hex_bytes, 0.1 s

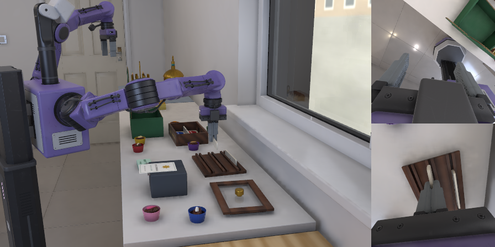R 94 419 1380, 0 100 0, 99 0 13, 4. L -391 139 1965, 0 100 0, 56 0 -83, 94. Base. Camera 509, -1 25 97, 100 2 0

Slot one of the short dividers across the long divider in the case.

89C7D97F37FC7FE8EFFFF800800800800800800000800800800
